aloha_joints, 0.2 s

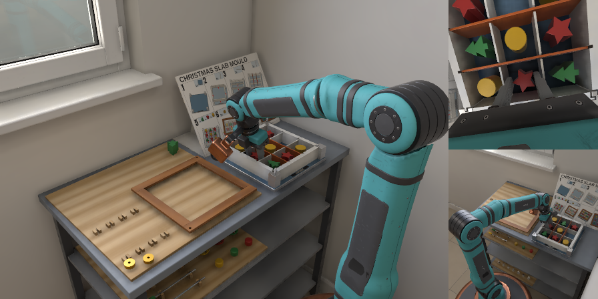R joints 36 -6 119 -20 63 -95, 447 -366 48, -12 -29 -95, -93 38 0, 43. Camera 114 743 753, 32 -80 -51, -93 -38 1
[0.631, -0.100, 2.076, -0.348, 1.105, -1.666, 0.39]

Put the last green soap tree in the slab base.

[0.632, -0.105, 2.062, -0.344, 1.122, -1.674, 0.39]
